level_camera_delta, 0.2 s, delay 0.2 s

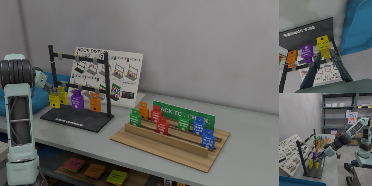R -434 624 1348, 28 71 65, -92 0 39, 34. Base. Camera 780, 0 43 90, 100 1 0

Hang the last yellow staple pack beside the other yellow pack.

R508502519501500500492 B500500500
